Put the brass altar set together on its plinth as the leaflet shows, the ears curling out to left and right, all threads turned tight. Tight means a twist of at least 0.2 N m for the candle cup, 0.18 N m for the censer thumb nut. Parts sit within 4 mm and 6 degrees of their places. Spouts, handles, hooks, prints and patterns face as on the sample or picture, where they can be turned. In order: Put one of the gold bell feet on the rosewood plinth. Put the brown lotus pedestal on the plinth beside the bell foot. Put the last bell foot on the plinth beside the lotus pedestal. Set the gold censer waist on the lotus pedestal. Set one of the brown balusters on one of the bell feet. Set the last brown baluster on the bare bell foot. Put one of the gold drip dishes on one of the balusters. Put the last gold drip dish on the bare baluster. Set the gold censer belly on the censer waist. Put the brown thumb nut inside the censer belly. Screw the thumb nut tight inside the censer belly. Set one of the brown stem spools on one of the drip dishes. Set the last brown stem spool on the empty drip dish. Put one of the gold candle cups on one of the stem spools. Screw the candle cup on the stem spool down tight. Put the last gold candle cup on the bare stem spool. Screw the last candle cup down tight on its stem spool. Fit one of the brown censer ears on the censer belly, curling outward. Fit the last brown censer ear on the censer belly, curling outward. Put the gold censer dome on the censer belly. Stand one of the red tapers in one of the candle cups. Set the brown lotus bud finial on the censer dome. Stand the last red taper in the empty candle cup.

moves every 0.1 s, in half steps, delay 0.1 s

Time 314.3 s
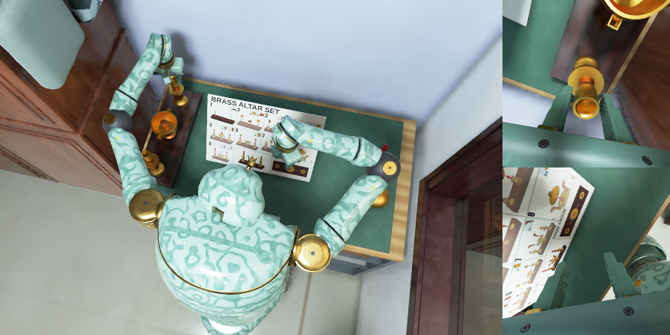C569 R520795369500600500542500409047e587755345 L419812457500600500400500506028e385773394

hold
L499498498500516500494
L499498498500542500500
L500498500500570500500
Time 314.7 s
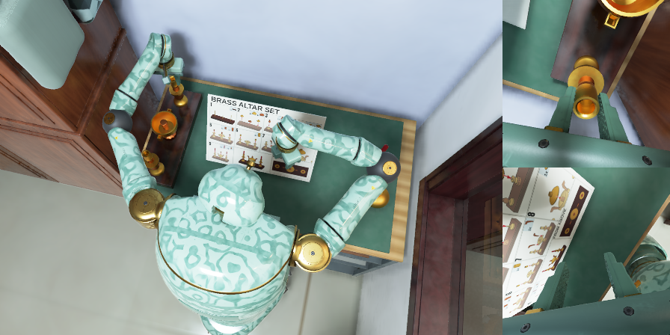C569 R520795369500600500542500409047e587755345 L419812457500600500401500515028e385773394

L500498500500592500500
L500498500500604500500
L500498500500610500500
L500498500500610500500
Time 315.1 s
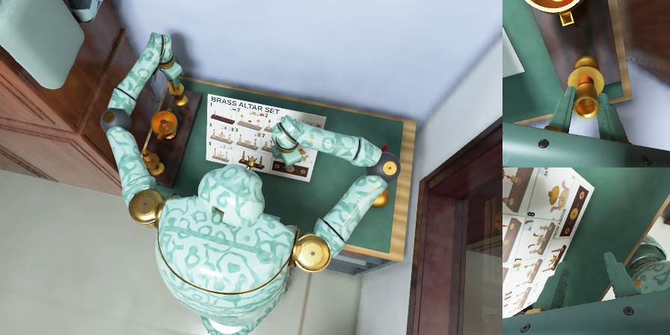C569 R520795368500600500542500409047e587755345 L419812457500600500434500575028e385770394

L500498500500610500500
L502498499500610500500
L502498499500610500500
L502498499500610500500
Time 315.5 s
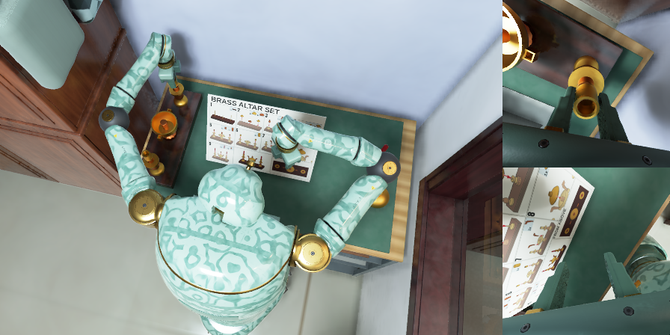C569 R519795369500600500542500409047e587755345 L419812457500600500521500598028e385766393

L502498499500610500500
L501498497500610500500
L501498497500610500500
L502498499499610498500
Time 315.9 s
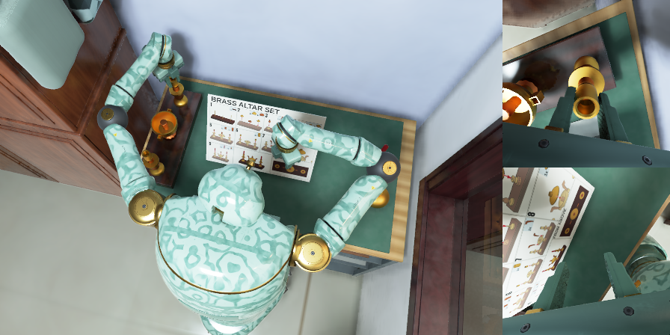C569 R520795369500600500542500409047e587755345 L419812457500600500581500559028e385764393

L502498499499610498500
L502498499499610498500
L501498497500610500500
L501498497500610500500
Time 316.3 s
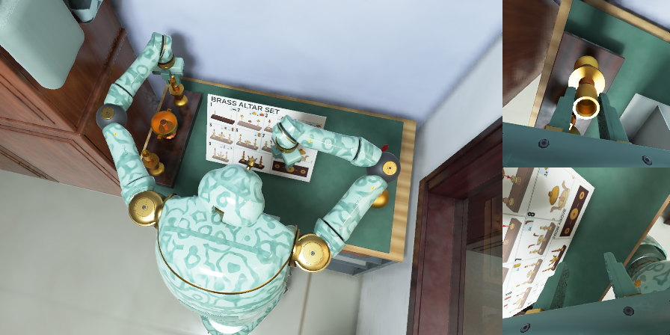C569 R520795369500600500542500409047e587755345 L419812457500600500598500481028e385762393

L501498497499610498500
L501498497499610498500
L501498497500610500500
L501498497500610500500
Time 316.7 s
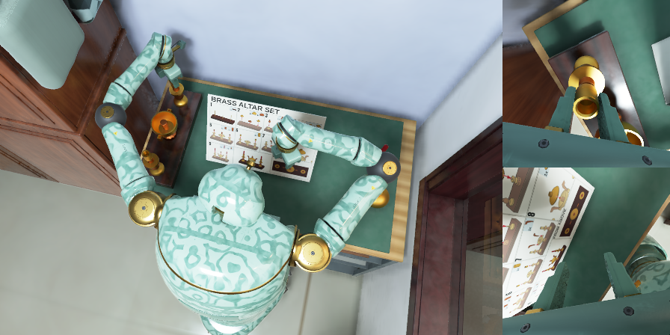C569 R520795369500600500542500409047e587755345 L419812457500600501552501415028e385760393

L501498497500610500500
L501498497500610500500
L502498499500610500500
L500498500500610500500
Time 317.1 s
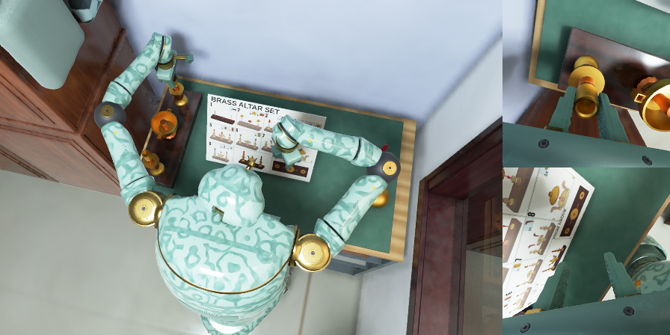C569 R520795369500600500542500409047e587755345 L419812457500600501473501404028e385758392

L499498498500610500500
L499498498500608500500
L500498500500604500500
L500498500500578500500
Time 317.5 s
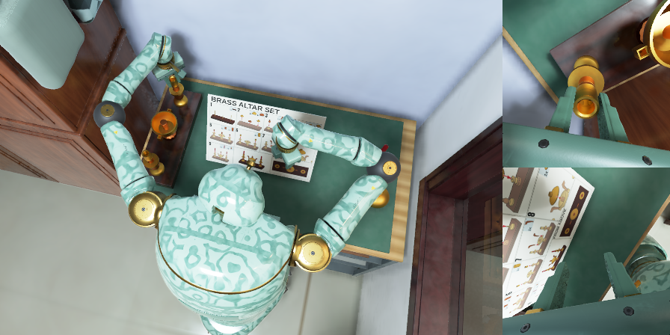C569 R520795368500600500542500409047e587755345 L419812457500600501407500462028e385757392

L500498500500538500500
hold
hold
L500498500500498500512
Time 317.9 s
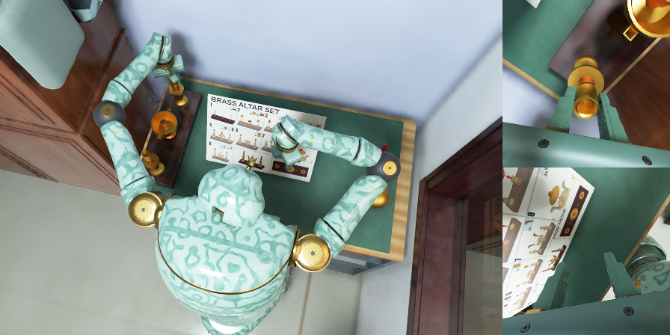C569 R520795368500600500542500409047e587755345 L419812457500600501402500479028e385756392

hold
hold
hold
L501500497500496500500
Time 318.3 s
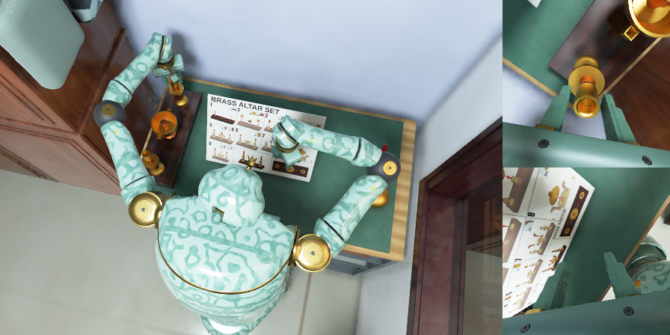C569 R520795369500600500542500409047e587755345 L419812457500600501402500478040e386756392

L501500497500472500500
L499498498500444500500
L499498498500418500500
L499498498500400500500
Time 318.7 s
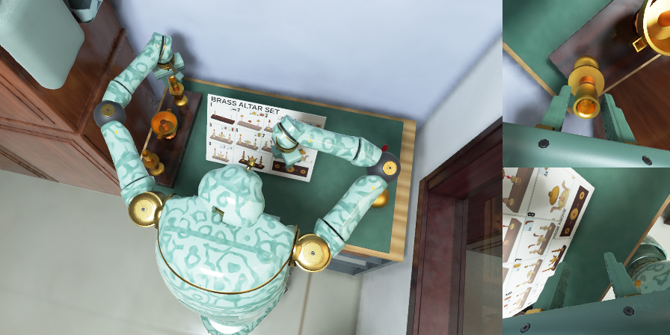C569 R520795369500600500542500409047e587755345 L419812457500600501413500451040e385757392

L499500498500392500500
L500500500500390500500
L502500499500390500500
L502498499500390500500
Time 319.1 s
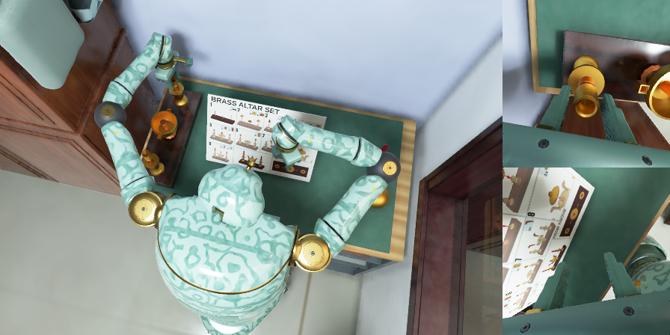C569 R520795369500600500542500409047e587755345 L419812457500600500485500401040e385758393

L499498498500390500500
L499498498500390500500
L499498498500390500500
L500498500500390500500
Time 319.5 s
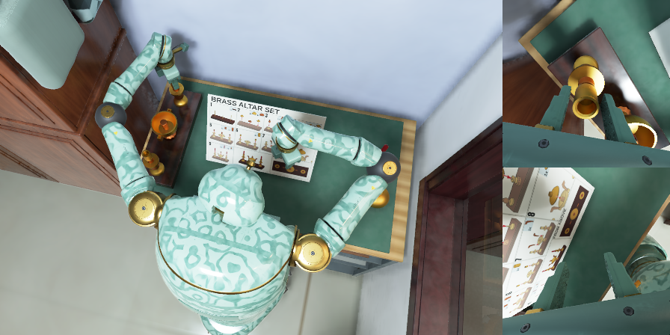C569 R520795369500600500542500409047e587755345 L419812457500600500563500422040e385760393

L499500498500390500500
L501500497500390500500e499514503
L499498498501390502500
L499498498501390502500
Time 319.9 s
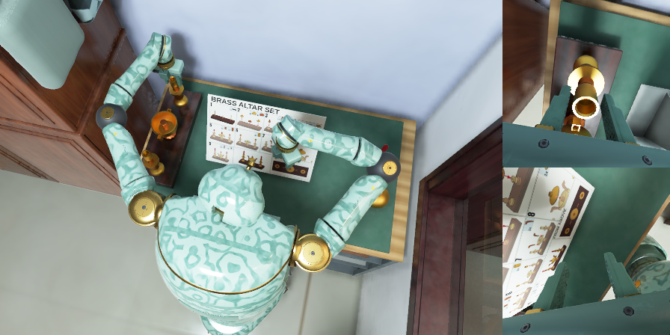C569 R520795369500600500542500409047e587755345 L419812457500600500600500494040e385762393

L500500500500390500500
L500500500500390500500
L499498498500390500500
L501498497500390500500
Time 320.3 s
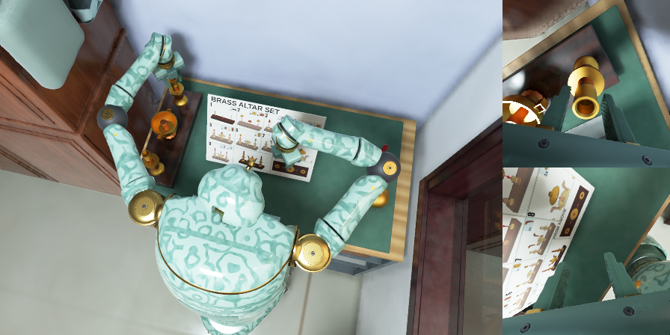C569 R520795369500600500542500409047e587755345 L419812457500600500572500569040e385765393

L499500498500390500500
L500500500500390500500
L499498498500390500500
L502498499500390500500
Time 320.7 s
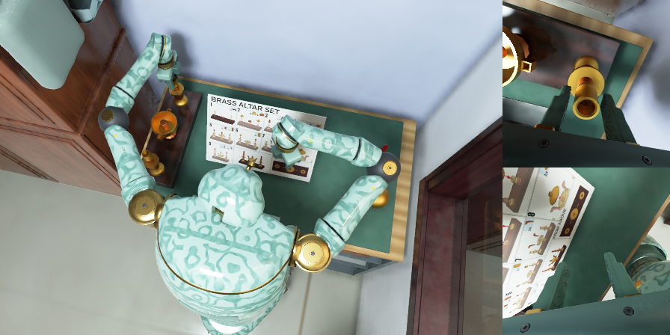C569 R520795369500600500542500409047e587755345 L419812457500600501498499600040e385767393

L501500497500390500500
L500498500500392500500
L499498498500392500500
L501498497500390500500
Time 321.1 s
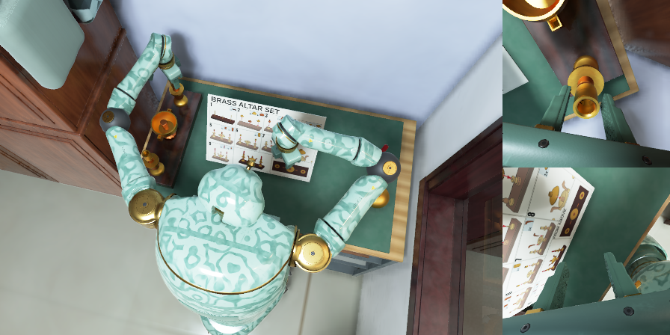C569 R520795369500600500542500409047e587755345 L419812457500600501425499566040e385770393

L501500497500394500500
L500500500500406500500
L500500500500442500500
hold
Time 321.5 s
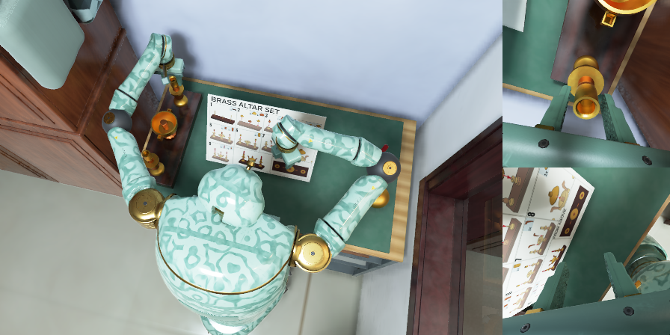C569 R520795369500600500542500409047e587755345 L419812457500600501400500510040e385772394

hold
hold
L499498498500500500483
hold
hold
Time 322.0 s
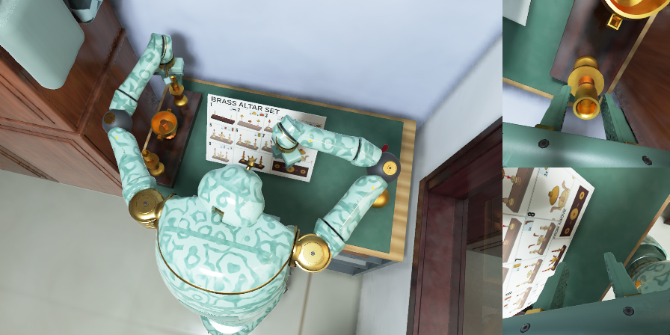C569 R520795369500600500542500409047e587755345 L419812457500600500400500506028e385772394

hold
L502498499500516500494
L502498499500542500500
L500498500500570500500
